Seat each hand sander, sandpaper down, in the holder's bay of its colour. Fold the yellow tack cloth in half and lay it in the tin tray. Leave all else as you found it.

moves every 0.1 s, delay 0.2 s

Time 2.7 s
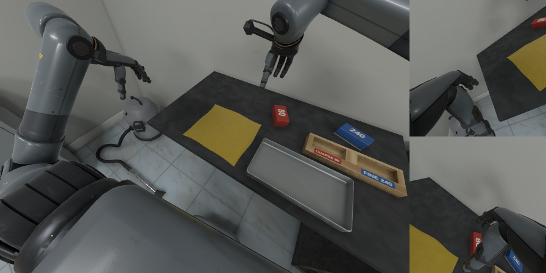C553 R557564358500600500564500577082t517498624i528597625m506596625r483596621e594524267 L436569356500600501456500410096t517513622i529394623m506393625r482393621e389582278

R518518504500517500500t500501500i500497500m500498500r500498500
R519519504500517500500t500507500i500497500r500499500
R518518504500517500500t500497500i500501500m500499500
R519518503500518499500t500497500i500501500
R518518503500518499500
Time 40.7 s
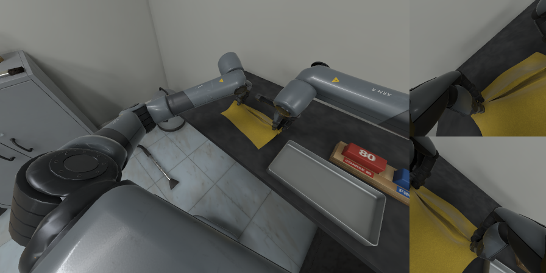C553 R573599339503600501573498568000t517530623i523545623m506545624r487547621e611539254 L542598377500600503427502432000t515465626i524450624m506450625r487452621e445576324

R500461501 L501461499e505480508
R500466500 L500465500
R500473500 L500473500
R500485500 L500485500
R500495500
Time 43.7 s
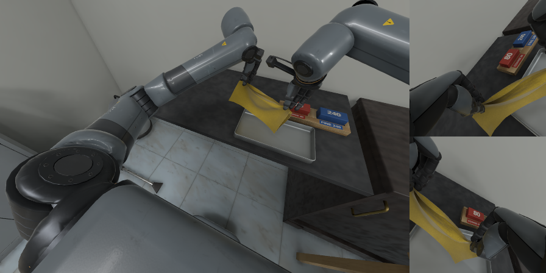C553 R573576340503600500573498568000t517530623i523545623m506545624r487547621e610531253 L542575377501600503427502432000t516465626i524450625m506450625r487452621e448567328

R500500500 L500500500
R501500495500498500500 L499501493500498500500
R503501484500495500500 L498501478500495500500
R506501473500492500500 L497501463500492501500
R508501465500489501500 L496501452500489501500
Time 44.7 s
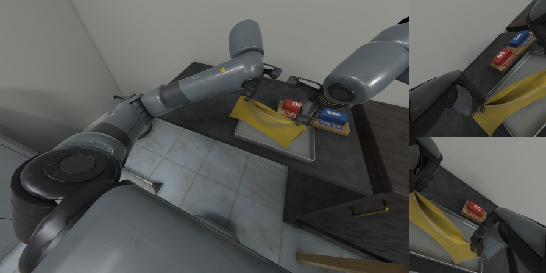C553 R578577317502600500553498585000t517530623i523545623m506545624r487547621e621530227 L540577345500600502447502415000t516465626i524450625m506450625r487452621e446573326

R511507466499488501500 L501506448499488501500e510472509
R512513480499491501500 L506513466499491501500e510473508
R514519503 L512520497e503475506
R515522521 L514522520e499484503
R513522527 L512521527e500496500
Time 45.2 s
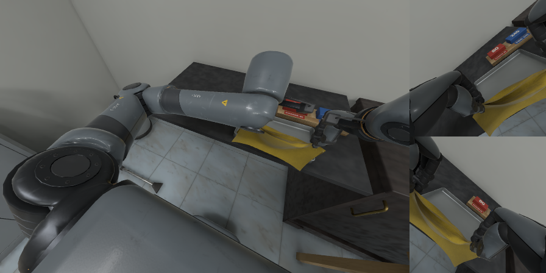C552 R584583305501600500538500593000t517530623i523545623m506545624r487547621e623529208 L542583326499600502463501407000t515465626i524450625m506450625r487452621e449560331

R511519525 L510519525e501504499
R510516520 L510517521e502506499
R510516519 L510516520e504505499
R510517520 L510517520e505505499
R509516520 L509517520e505505499
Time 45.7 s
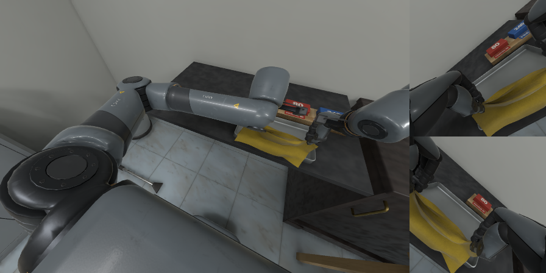C553 R590593316501600499538501593000t517530623i523545623m506545624r487547621e624536217 L547592337498600501462500407000t515465626i524450625m506450625r487452621e450561330

R509516520 L509516520e505509498
R509516519 L509516520e507510498
R510516519 L510516520
R510516520 L509516520
R509516520 L509516519
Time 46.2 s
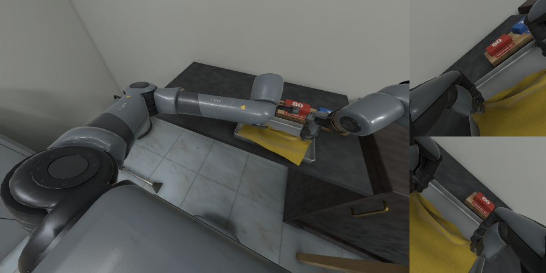C553 R596603328501600499538501593000t517530623i523545623m506545624r487547621e623541226 L553602349498600501462500407000t515465626i524450625m506450625r487452621e454565329

R509515519 L509516518
R508514517 L508514517
R506510512 L506510512
R503504505 L502505506
R500500501
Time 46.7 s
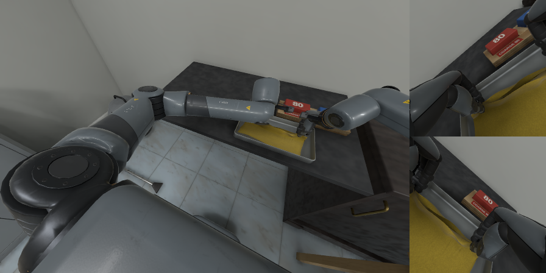C553 R600610337501600499538501593000t517530623i523545623m506545624r487547621e621546233 L558610358498600501462500407000t515465626i524450625m506450625r487452621e458567328

hold
L500500499
hold
Rm500497498 Lt504472490
Rt501511497i500499499m500503499r500505501 Lt503480493i500504498m500502498r500496500
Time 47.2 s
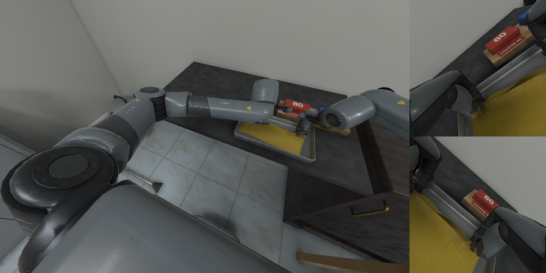C553 R601611338501600499538500593000t517530623i523545623m506545624r487547621e621547233 L558610359499600501462500407000t515465626i524450625m506450625r487452621e458567328

Rt500503500i501512502m500512501r499514501 Lt502495497i501492500m500491499r499486501
Rt500497501i501515501m500515501r499516500 Lt501506498i501485501m500486500r499484500
Rt499494502i502518502m500518501r499511500 Lt501510499i502483501m500487500r499489500
Rt499494501i501513500m500512500r499508500 Li501489500m500490500r499492499
Li500496499m500496500
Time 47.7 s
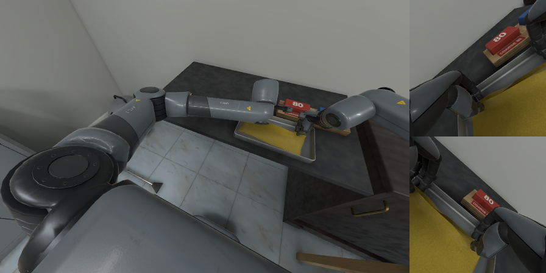C553 R601611338501600499538500593013t517530623i525559624m506560624r486562621e621547233 L558610359499600501462500407014t517467623i525437625m506438625r486438621e458567328

Rm500502500 Lt500501500i500501499
R500498500i500501500 L500498500
R500490501 L501489501
R501479502 L501479502
R501473499 L499473500
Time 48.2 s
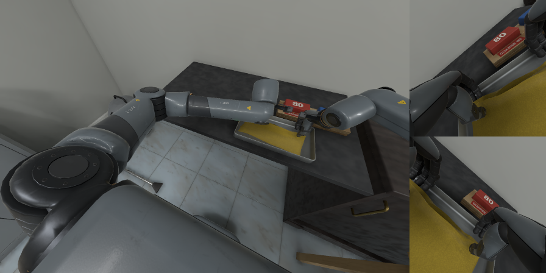C553 R601608338501600499538500593023t516527624i525566624m506566624r486566621e621546233 L558607359499600501462500407022t517472624i525434624m506434625r486433621e458566328

R500471494 L495470496e497485504
R498470482 L487470487
R495470471500501500500 L480470479499502500500
R494471464501502500500 L476471474
R494472463500502500500 L475472473500502500500
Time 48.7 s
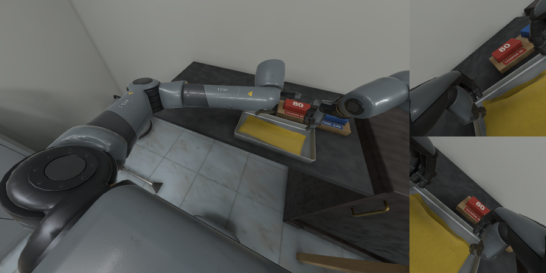C553 R600592330501600500539500592023t516527624i525566624m506566624r486566621e623539226 L552591353499600500461500408022t517472624i525434624m506434625r486433621e453560330

R495473463499502501500 L475473473500502499500
R495474465500502501500 L476474474499502500500
R495479470500502500500 L480478478499502500500e485490499
R496484478 L485483483e489491499
R498492488499501501500 L491491491e493493500
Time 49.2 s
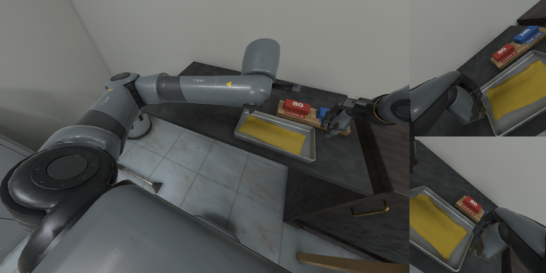C553 R597579313501600501542499591023t516527624i525566624m506566624r486566621e623530208 L541579340500600501458501409022t517472624i525434624m506434625r486433621e442556330

R500498497 Le500499500
R501500501
hold
hold
hold
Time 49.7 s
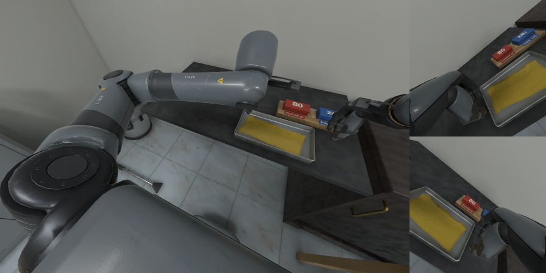C553 R597577310500600500543500590023t516527624i525566624m506566624r486566621e622529205 L538577338500600500458500409022t517472624i525434624m506434625r486433621e441556329

hold
R500499500 L500500500
hold
hold
hold
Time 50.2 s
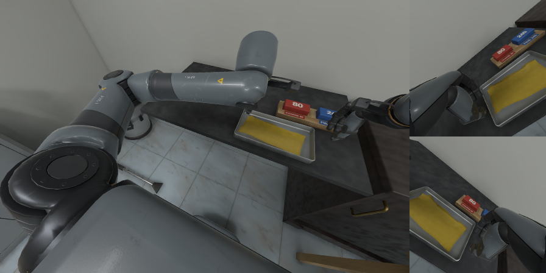C553 R597577310500600500543500590023t516527624i525566624m506566624r486566621e622529205 L538577338500600500458500409022t517472624i525434624m506434625r486433621e441556329

hold
hold
hold
hold
hold
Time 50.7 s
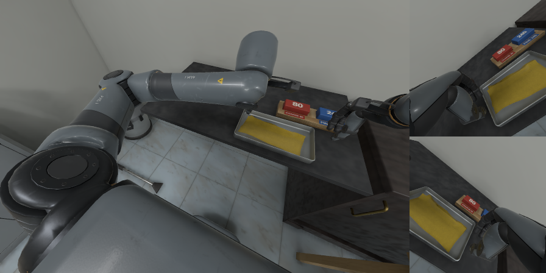C553 R597577310500600500543500590023t516527624i525566624m506566624r486566621e622529206 L538577338500600500458500409022t517472624i525434624m506434625r486433621e441556330

hold
hold
hold
hold
hold
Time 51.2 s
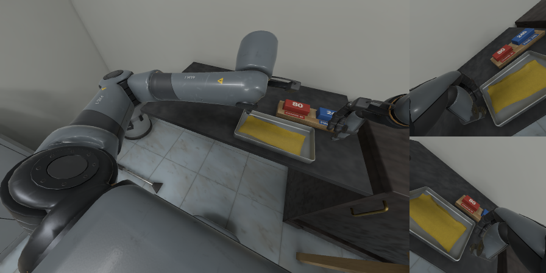C553 R597577310500600500543500590023t516527624i525566624m506566624r486566621e622529206 L538577338500600500458500409022t517472624i525434624m506434625r486433621e441556330

done
